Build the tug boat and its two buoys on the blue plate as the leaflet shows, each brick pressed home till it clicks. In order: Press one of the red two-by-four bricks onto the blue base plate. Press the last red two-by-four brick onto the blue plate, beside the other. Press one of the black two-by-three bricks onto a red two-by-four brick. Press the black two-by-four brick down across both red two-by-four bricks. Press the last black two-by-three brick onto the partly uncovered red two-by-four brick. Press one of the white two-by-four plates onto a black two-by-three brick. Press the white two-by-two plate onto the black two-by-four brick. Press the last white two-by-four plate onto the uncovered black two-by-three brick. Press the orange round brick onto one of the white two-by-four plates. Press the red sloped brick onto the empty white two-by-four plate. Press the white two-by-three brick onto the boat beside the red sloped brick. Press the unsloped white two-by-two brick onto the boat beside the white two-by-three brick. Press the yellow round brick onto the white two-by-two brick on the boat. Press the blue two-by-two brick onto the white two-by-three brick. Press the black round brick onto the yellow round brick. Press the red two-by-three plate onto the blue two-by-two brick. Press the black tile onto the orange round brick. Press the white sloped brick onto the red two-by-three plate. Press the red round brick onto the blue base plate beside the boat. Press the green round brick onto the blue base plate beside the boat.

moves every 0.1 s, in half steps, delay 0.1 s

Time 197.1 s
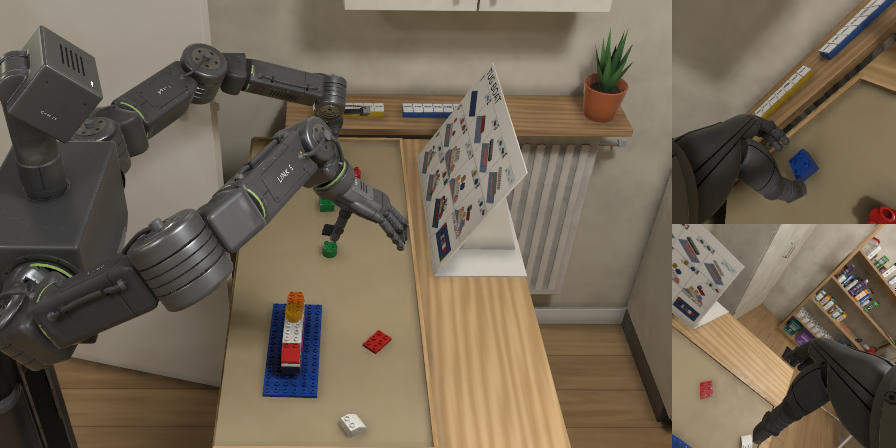C540 R515713496500600500600500501081t513490603i518589604m503590605r489590602l476588586e457664426 L501780664500600499504499400050t512492605i520430605m506430605r492466555l482467550e433711618

hold
hold
L496500497
hold
hold
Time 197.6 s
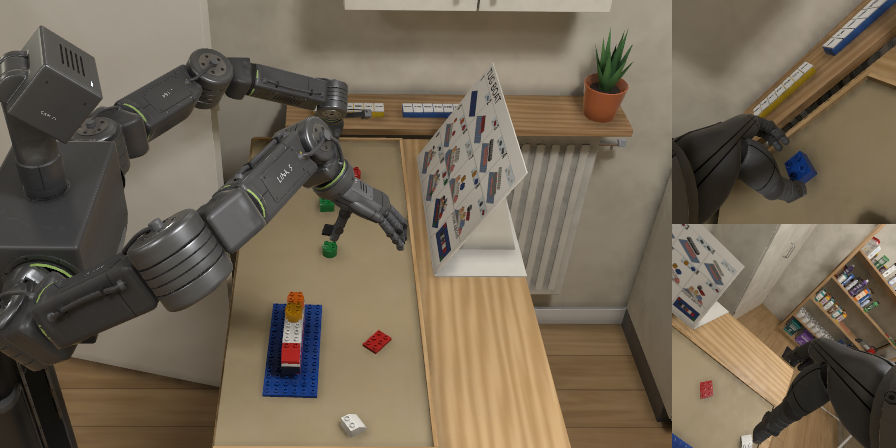C540 R515713496500600500600500501081t513490603i518589604m503590605r489590602l476588586e457664426 L502783666500600500508500400050t512492605i520430605m506430605r492466555l482467550e436713616

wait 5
L498496496
L497494495
hold
hold
hold
L496516497t500498500i500503501m500503500
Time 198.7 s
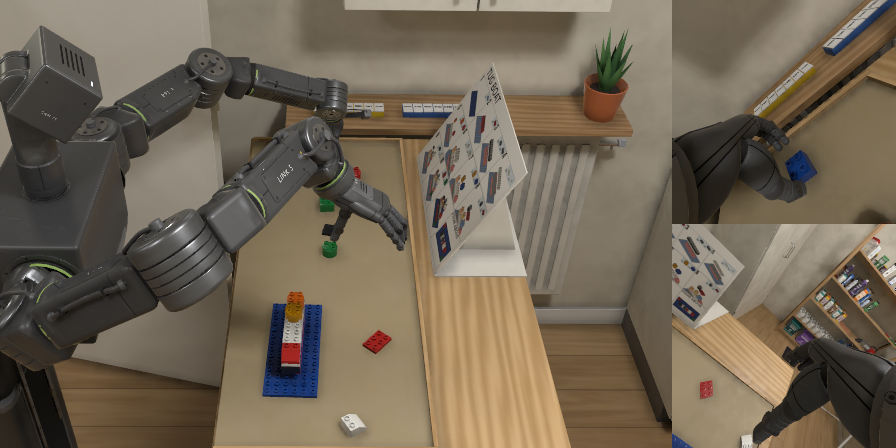C540 R515713496500600500600500501081t513490603i518589604m503590605r489590602l476588586e457664426 L502783666500600500508500400050t512492605i520430605m506430605r492466555l482467550e435713616

L496530497t500495500i500506501m500505500
L496532497i500505500m500505500
L496522497500500500500t500496500i500505500m500505500
L496510497t500496500i500506500m500505500
Lt500496500m500505500
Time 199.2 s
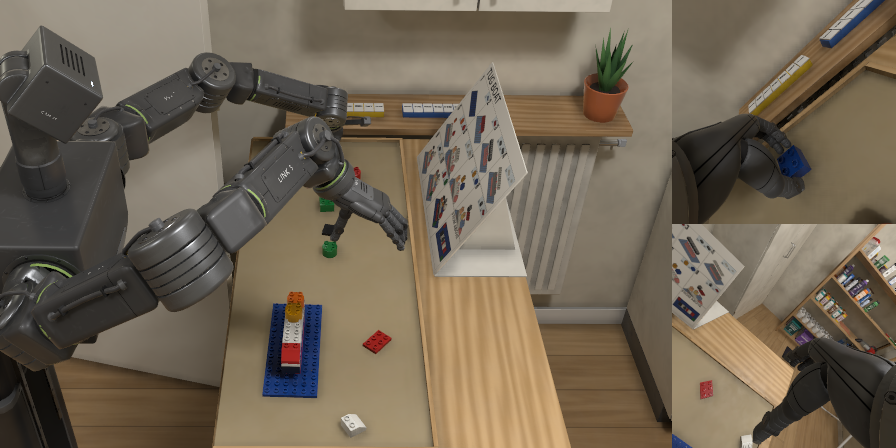C540 R515713496500600500600500501081t513490603i518589604m503590605r489590602l476588586e457664426 L501788666500600500508500400039t512488605i520436606m505436605r492466555l482467550e437715616

Lt500496500i500506500m500505500
Lt500495500i500507500m500505500
Lt500495500i500507500m500506500
L498496496t500500499i500501500m500506500
L495488487500506500500t501493499i499504499m500502499
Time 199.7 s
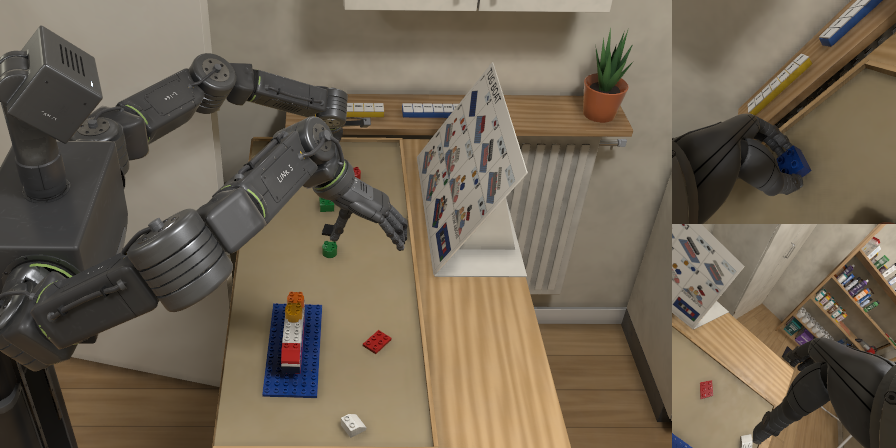C540 R515713496500600500600500501081t513490603i518589604m503590605r489590602l476588586e457664426 L501788666500600500508500400028t512484605i521444606m506443606r492466555l482467550e437716615

L494478476500512500500t501486498i499506498m500503498r500500498l501500498
L491470457500522500500t502481496i499508497m499505497
L490470442500532500500t501483496m499506497r500500497
L488472429500538500500t502483496i498510497m499508497l500500498
L489474427500538500500r500500498
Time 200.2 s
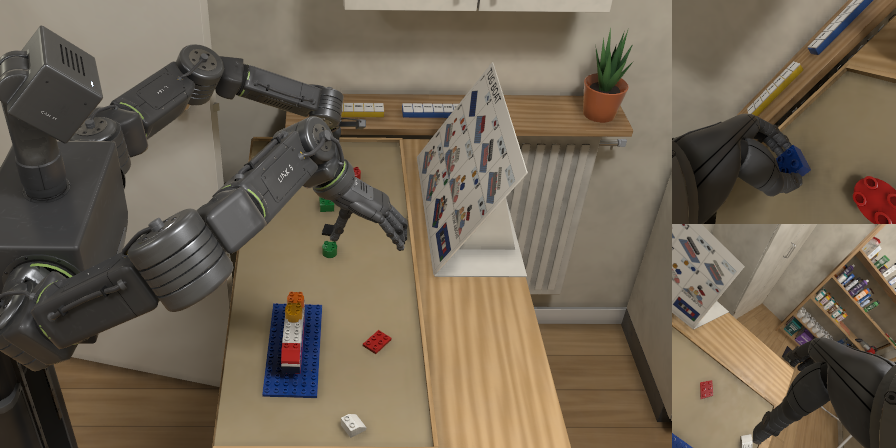C540 R515713496500600500600500501081t513490603i518589604m503590605r489590602l476588586e457664426 L501784659500600500495500400027t512483605i520444605m505443605r492466553l483467548e431713619

L491478435500534500500r500500498l500500498
L494482449498526501500
L496488466498518501500t501483496r500500498l500499498
hold
Lr500500498l500499498
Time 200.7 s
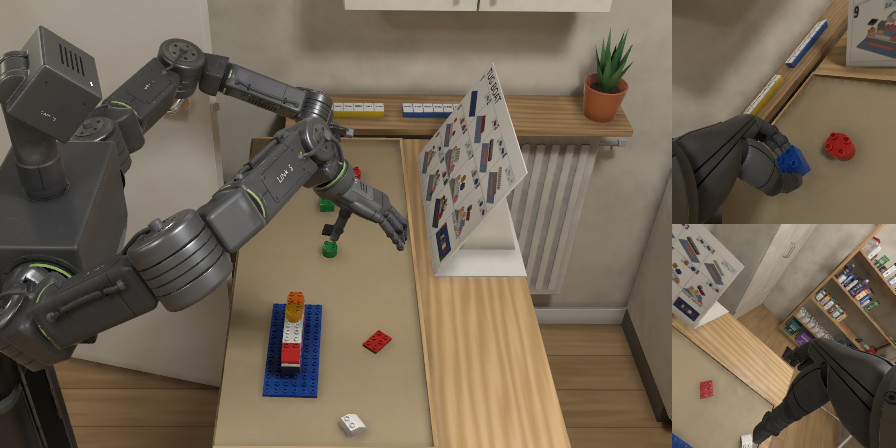C540 R515713496500600500600500501081t513490603i518589604m503590605r489590602l476588586e457664426 L499781648500600500475500403027t513483605i520444605m505443605r492466550l482466545e421711622

hold
hold
Lt501483496r499499499l500499499 B498497500
B491488500
B482475499
B474463499
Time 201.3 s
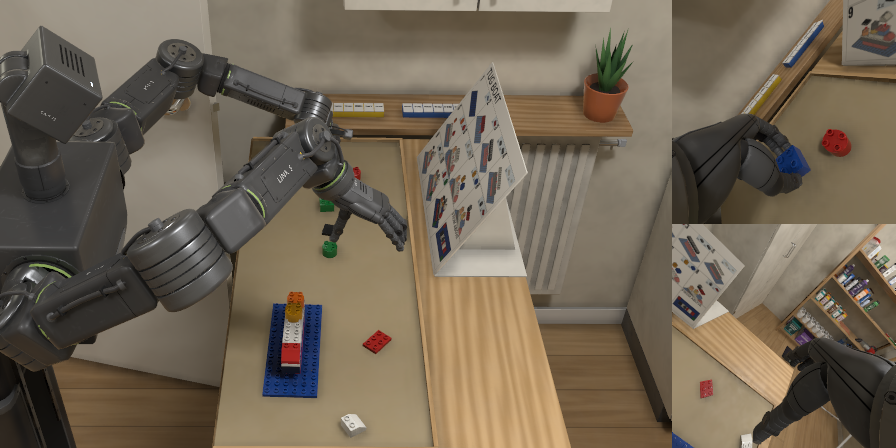C540 R515713495499600499600501501081t513490603i518589604m503590605r489590602l476588586e456664425 L499782647499600500474499403027t512483605i520444605m505443605r491465548l482465543e419711621

Lt501483496r500499499 B469455499
B467452499
B469455498
B474463499
B482475499
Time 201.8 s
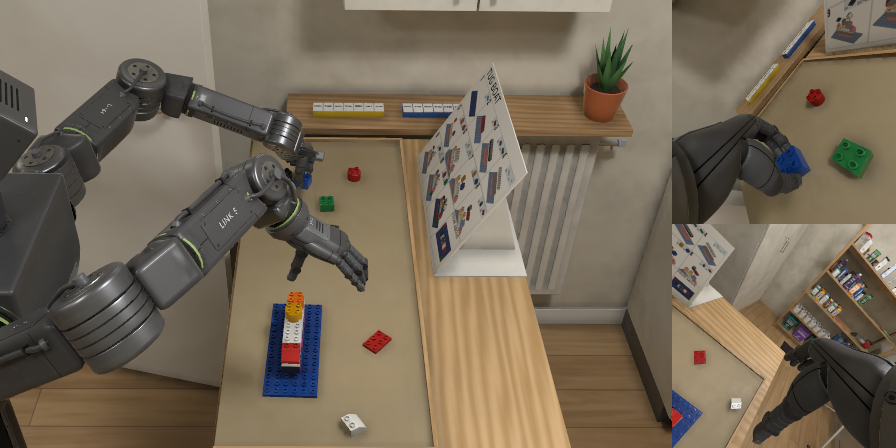C540 R498712470500600500600500501081t513490603i518589604m503590605r489590602l476588586e441664402 L483780623500600500474500403027t512483605i520444605m505443605r491464547l482465543e405711599

B492488500
L501504506
hold
hold
hold
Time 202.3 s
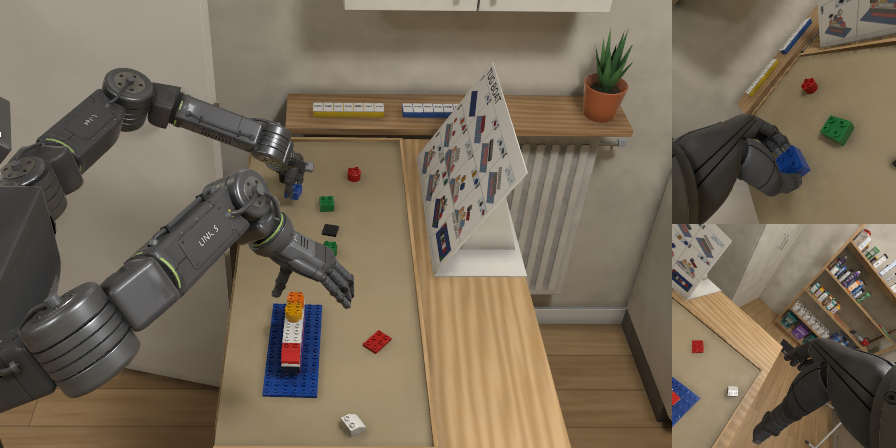C540 R495713465500600500600500501081t513490603i518589604m503590605r489590602l476588586e436665396 L480781617499600500474500403027t512483605i520444605m505443605r491464547l482465543e401711592

hold
hold
hold
hold
hold
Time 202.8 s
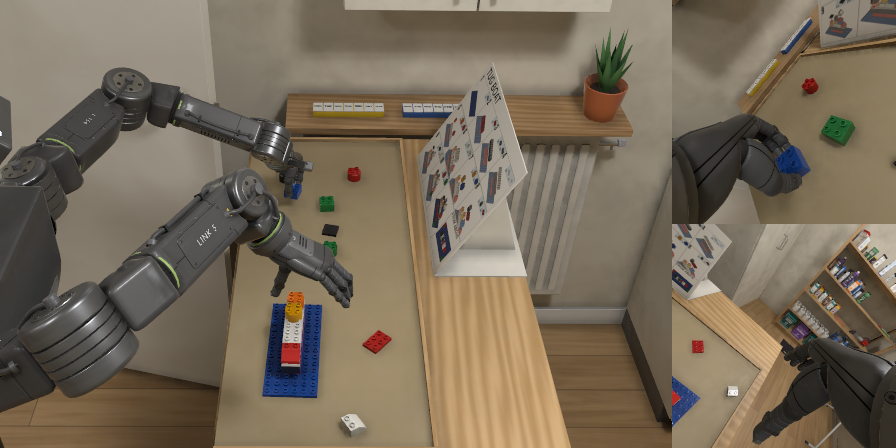C540 R494712464500600500600500501081t513490603i518589604m503590605r489590602l476588586e436664396 L479781617500600500474500403027t512483605i520444605m505443605r491464547l482465543e401711592

hold
hold
L499486480500506500500
L500476460500514500500
L502470425500524500500
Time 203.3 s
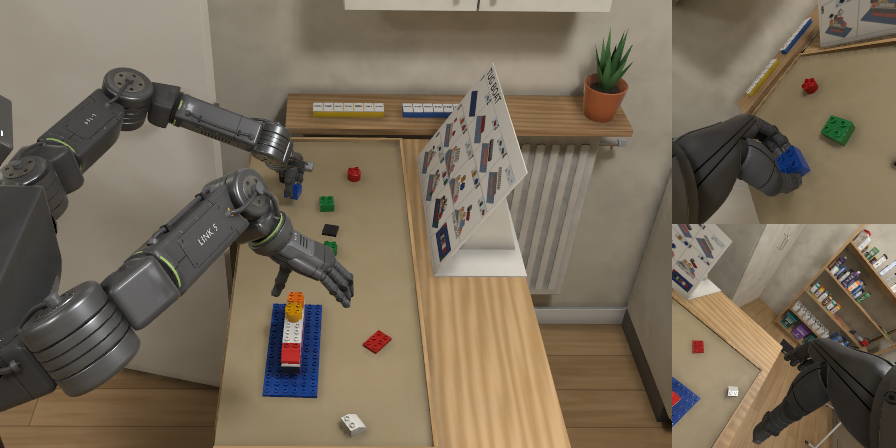C540 R494713464500600500600500501081t513490603i518589604m503590605r489590602l476588586e436664396 L479781616499600500473500404027t512483605i520444605m505443605r491464547l482465543e401711592

L501470396500534500500
L502470373500540500500
L503470361500544500500
L504470354500546500500
L504472351497548499500e512488494
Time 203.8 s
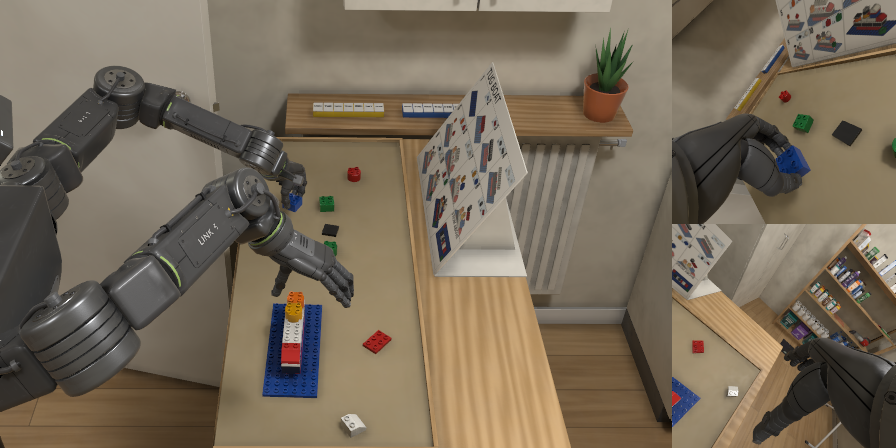C540 R494713464500600500600500501081t513490603i518589604m503590605r489590602l476588586e436664396 L480775597500600501453500412027t512483605i520444605m505443605r491464547l482465543e397711593

L504472351497548499500
L503472352498548501500
L503470352498548501500
L503470352498548501500t500483496
L504472351498548501500e554478479
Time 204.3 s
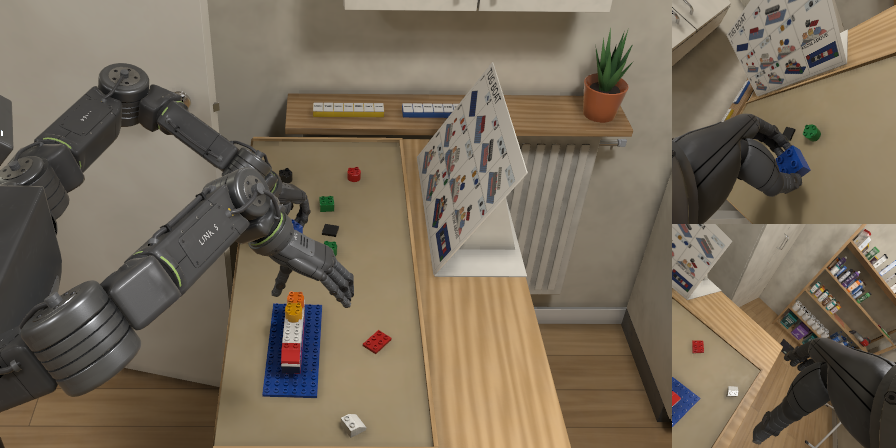C540 R494713465500600500600500501081t513490603i518589604m503590605r489590602l476588586e436664396 L481770568500600501427501432027t512483605i520444605m505443605r491464547l482465543e401709592

L504472351498548501500e562474472
L504472351498548501500e567472468
L503472352498548501500e570474462
L502472351500548500500e574470455
L502472351499548498500
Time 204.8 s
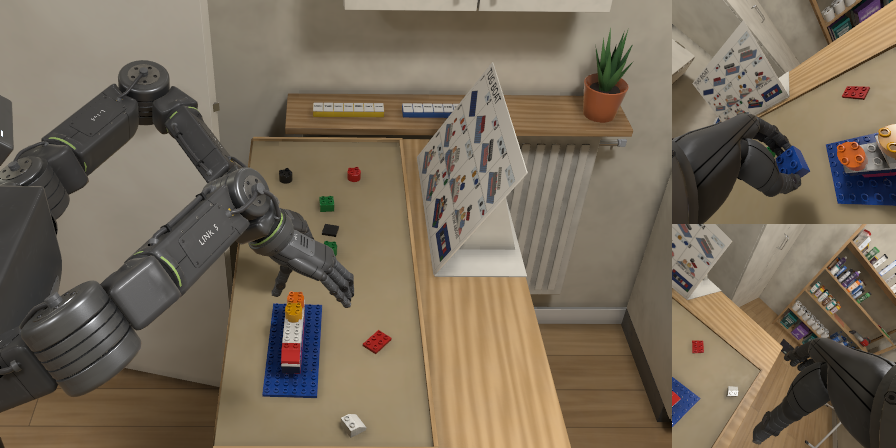C540 R494713465500600500600500501081t513490603i518589604m503590605r489590602l476588586e436664396 L483764538500600500409500459026t511483604i520444605m505443605r491464547l482465543e413704586

L502474351499548498500
L504482354498548501500
L503502370498542501500e571490437
L502524391498536501500e562502441
L501540428497524499500e542510460
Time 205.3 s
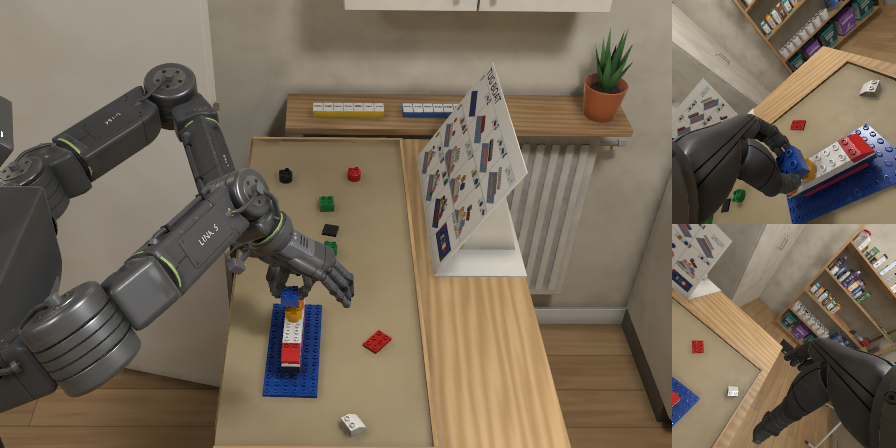C540 R494713464500600500600500501081t513490603i518589604m503590605r489590602l476588586e436665396 L484760510500600501400500491026t511483604i520444605m505443605r491464547l482465543e429699575

L498544461e527520475
L497532486t503483496
L496518497
hold
hold
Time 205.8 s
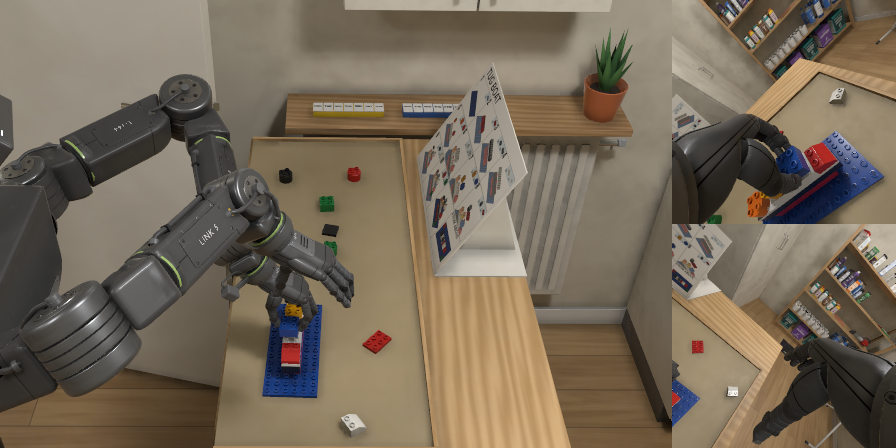C540 R494713464500600500600500501081t513490603i518589604m503590605r489590602l476588586e436664396 L484767500500600500400500502027t511483605i520444605m505443605r491464547l482465543e434702570

hold
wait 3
L500500500
hold
hold
hold
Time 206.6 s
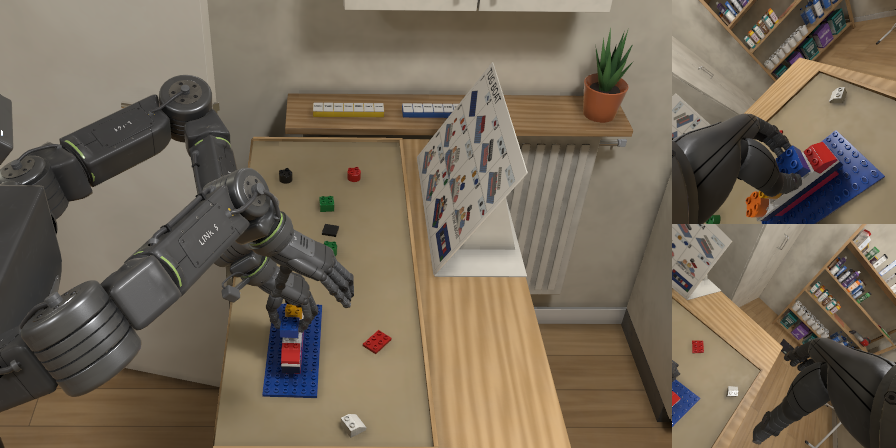C540 R494713464500600500600500501081t513490603i518589604m503590605r489590602l476588586e436664396 L484768501500600499400500502027t512483605i520444605m505443605r491464547l482465543e434702570

hold
L497498499
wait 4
L500498500502498499500
L503500501502496499500
L503502501
L502506499
L499510498
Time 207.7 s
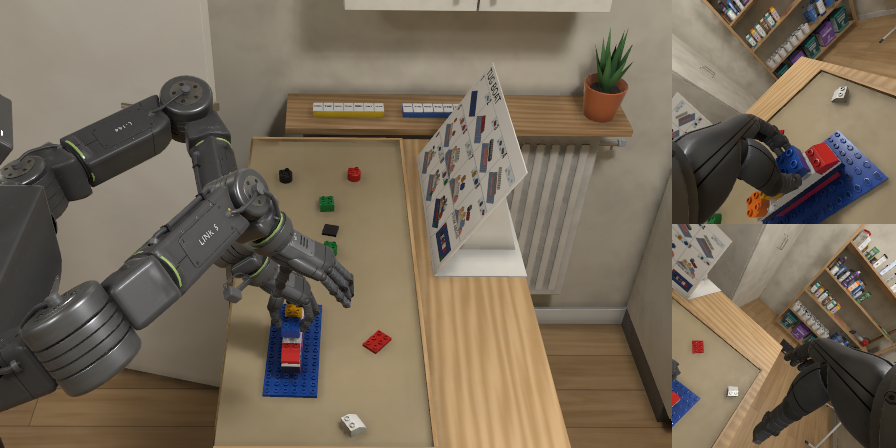C540 R494713464500600500600500501081t513490603i518589604m503590605r489590602l476588586e436664396 L485768501500600500400500500027t512483605i520444605m505443605r491464547l482465543e435702569

L499510498
L497510499
L497508499
L497508499
L497506499
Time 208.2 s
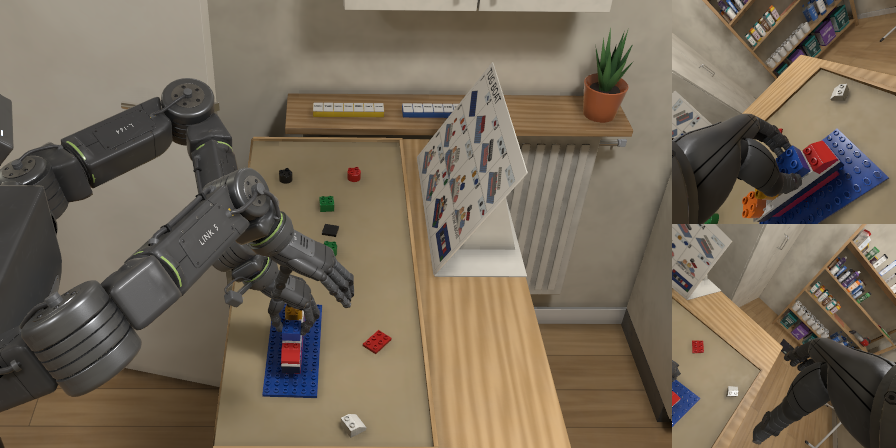C540 R494713464500600500600500501081t513490603i518589604m503590605r489590602l476588586e436664396 L485770501500600500400500500027t512483605i520444605m505443605r491464547l482465543e435703569

hold
L497504499
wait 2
L497506499t502474492i499514496m500511496
L497510499t504466487i498519494m500516494
L499514498t504465486
L499518498
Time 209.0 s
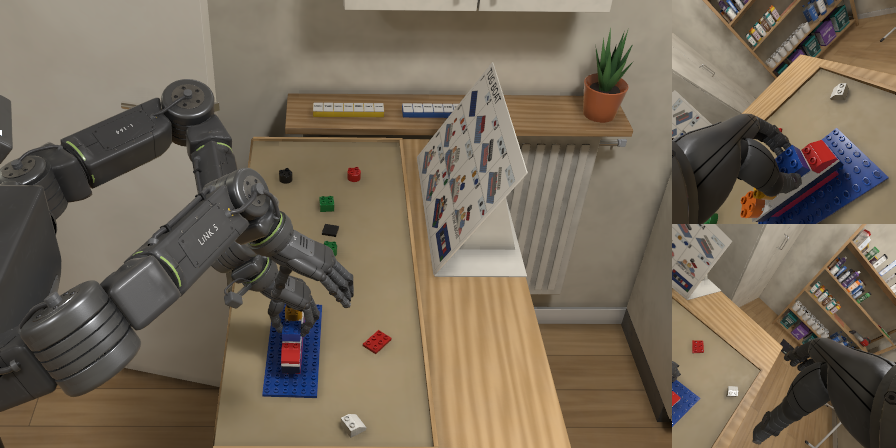C540 R494713464500600500600500501081t513490603i518589604m503590605r489590602l476588586e436664396 L485771501501600500400501500026t512482604i520444606m505443605r491464547l482465543e435704569

L499518498i497519493r500499500
L497518499
hold
Lm499516493
hold
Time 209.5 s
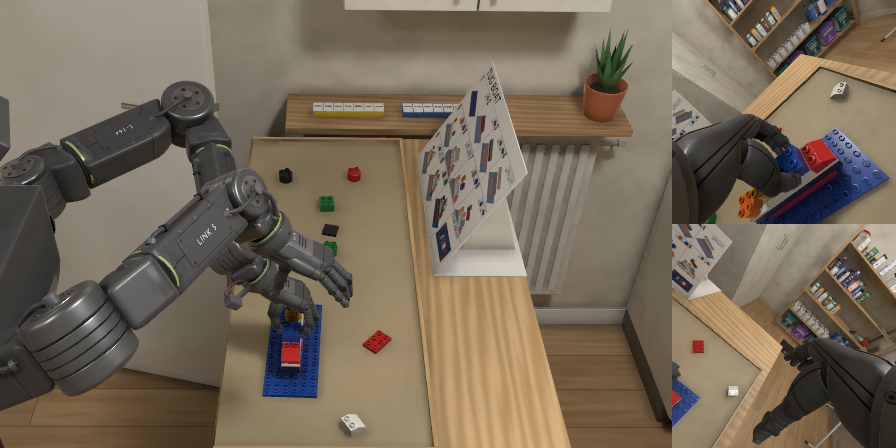C540 R494712464500600500600500501081t513490603i518589604m503590605r489590602l476588586e436664396 L485771501501600500400501500025t512482604i520445606m506444605r491464547l482465543e435705569

hold
L497510499t502481495i499510497m499508497
L497502499t500499500i500500501m500500501
L497500499t500501500i500499500m500499500
L497496499t500501500i500498500m500498500
L496492497t500501500m500498500
L496486497t500501500i500497500m500497500
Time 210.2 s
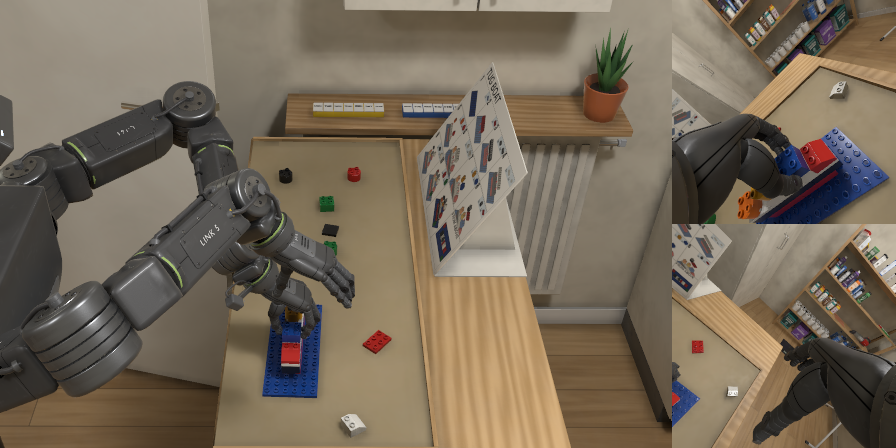C540 R495713464500600500600500501081t513490603i518589604m503590605r489590602l476588586e436664396 L485772501500600500400500500030t511485604i520443606m505442605r491464547l482465543e435705569

L496470502500498500500t501506500i500491500m500492500r500502502l500501503
L497452513t501508500i500488500m500489500r500501502
L494446546500494500500t501506500r500502505l501502505e462472535
L490454582500492500500m500495500r500500504l500501503e440480554
L488474616500488500500r500500502l500500502e415496575
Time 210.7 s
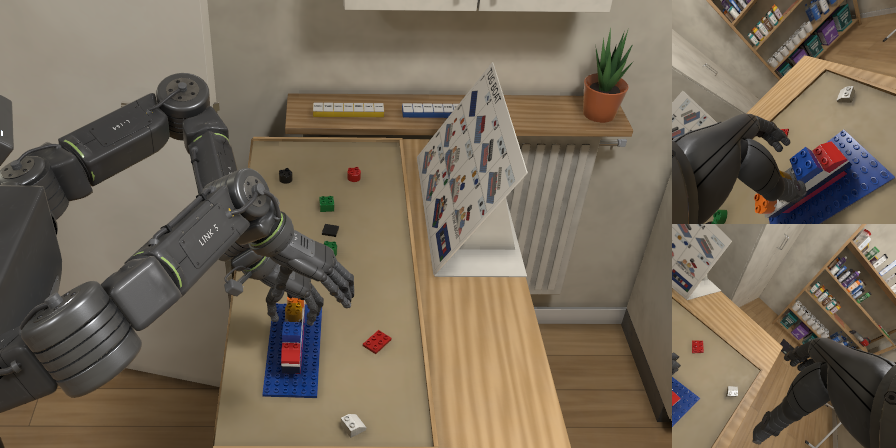C540 R494713464500600500600500501081t513490603i518589604m503590605r489590602l476588586e436664396 L485765505500600500400500498049t512492604i520430606m505431605r492466551l482467547e433702571

L486492635500486500500r500500502l500500501e404512576
L487506644500484500500l500500501
L487514646500484500500t500499500l500500501
L486516647501484502500r500500502l500500501
L485518645503484501500
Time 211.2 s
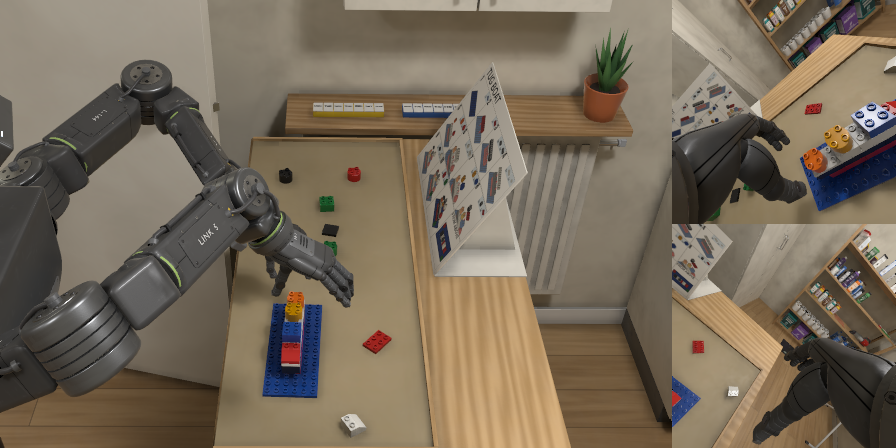C540 R494713465500600500600500501081t513490603i518589604m503590605r489590602l476588586e436665396 L483764532501600499401500488050t512492604i520430606m505430605r492466554l481467549e413704586

L485518645503484501500l501500501
L485516645502484499500
L487516646500484500500
L486516647500482500500
L486516647502482499500l500501500
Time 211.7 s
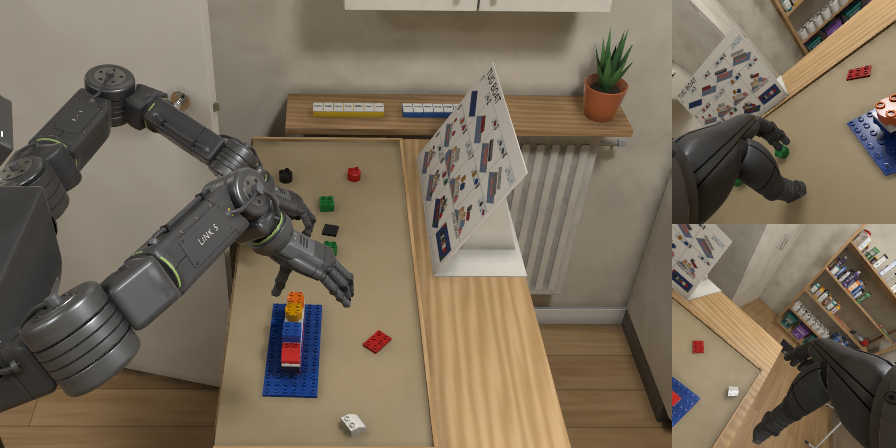C540 R494713465500600500600500501081t513490603i518589604m503590605r489590602l476588586e436665396 L480768562500600499403500477050t513492604i520430606m505430605r492466555l482467550e393710594

L486516647502484499500
L485516645502484499500
L487516644502484499500
L487516644503484501500
L485516645503484501500
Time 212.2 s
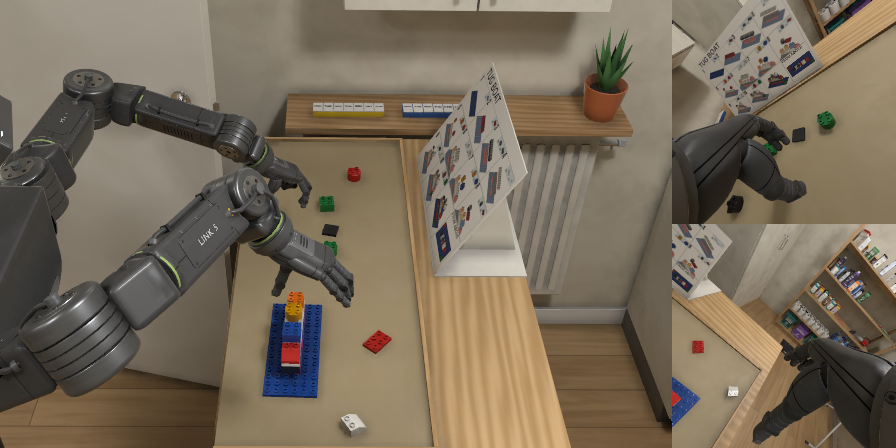C540 R494713465500600500600500501081t513490603i518589604m503590605r489590602l476588586e436665396 L478771592500600499406500466050t513492604i520430606m505430605r492466555l482468550e382714596

L486516647502484499500
L487516646502484499500
L487516646502484499500
L487516641502484499500
L488522630502484499500
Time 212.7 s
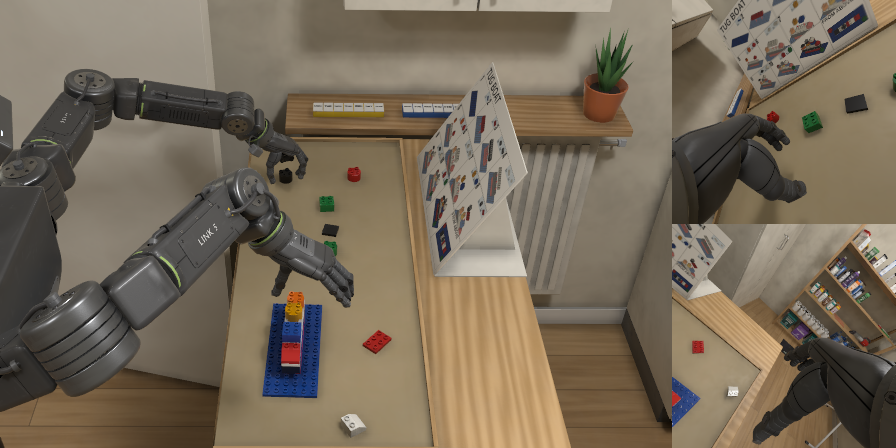C540 R494713465500600500600500501081t513490603i518589604m503590605r489590602l476588586e436665396 L475775622500600499410499456050t513492604i520430606m505430605r492466555l482468550e382714596

L490528611502486499500e557498493
L493536578e553500493
L496536545504494500500e544502493
L498528517
hold
